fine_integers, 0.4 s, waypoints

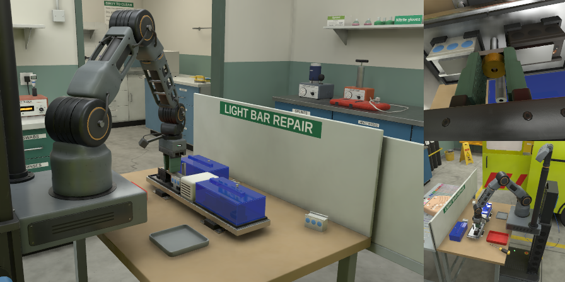R 437 223 94, 0 0 -100, 0 100 0, 23. Base. Camera -241 -951 513, 57 79 -23, 81 -58 2
43712,22335,9375,36,-31400,-55,2335,0,0,0

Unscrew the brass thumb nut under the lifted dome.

43803,22347,9363,1877,-31409,-24,3435,17,1,-2
